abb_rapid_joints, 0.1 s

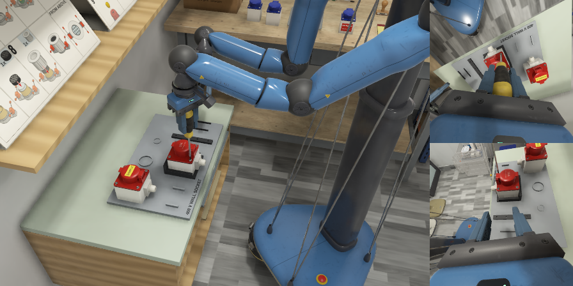R joints 46 -2 107 52 -108 94, 413 -315 163, 43 64 -64, 83 -55 0, 47. L joints -38 41 70 0 -111 -40, 532 -139 233, 0 0 -100, 98 21 0, 30. Torso joints 845. Base. Camera 868 694 1025, -33 -64 -69, -89 46 -1
T_ROB_R: MoveAbsJ [45.5,-2.4,106.5,52.2,-108.0,93.5], vmax, fine, tool0;
T_ROB_R: g_MoveTo 47.5;
T_ROB_L: MoveAbsJ [-38.1,40.8,70.1,0.0,-111.0,-39.8], vmax, fine, tool0;
T_ROB_L: g_MoveTo 30.1;
Set_torso [845.0];
Set_base [0.0,0.0,0.0];

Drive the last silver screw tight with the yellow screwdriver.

T_ROB_L: MoveAbsJ [-38.1,40.6,70.5,0.1,-111.2,-12.8], vmax, fine, tool0;
T_ROB_L: g_MoveTo 0.0;
Set_base [-0.1,0.1,0.0];
